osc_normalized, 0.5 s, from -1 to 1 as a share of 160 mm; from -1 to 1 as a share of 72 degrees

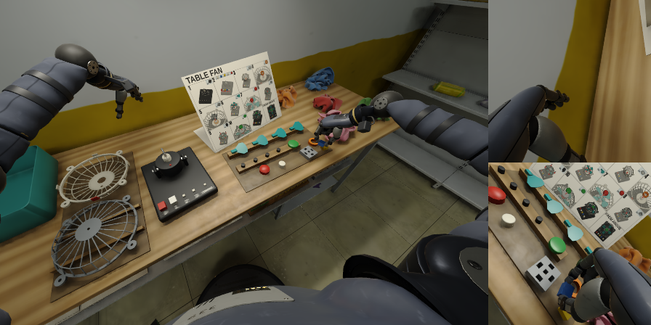R 525 -420 65, 0 0 -100, 77 63 0, 9, tips 15 31 124, 17 64 125, 6 45 63, -10 42 57, -22 41 51. L 751 288 175, 14 31 -94, -91 41 0, 96, tips 15 12 123, 21 -106 124, 4 -106 125, -13 -107 122, -28 -104 102. Camera 125 -16 512, 62 -13 -77, -21 -98 0

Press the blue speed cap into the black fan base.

[-0.023, 0.110, 0.068, 0.000, 0.000, 0.000, 1.00, 0.000, 0.000, 0.000, 0.000, 0.000, 0.000, 0.000, 0.000, 0.000, -0.006, 0.007, -0.007, 0.000, 0.000, 0.000, 0.000, 0.000, 0.000, 0.000, 0.000, 0.000, -1.00, 0.000, 0.000, 0.000, 0.000, 0.000, 0.000, 0.000, 0.000, 0.000, 0.000, 0.000, 0.000, 0.000, 0.000, 0.000]
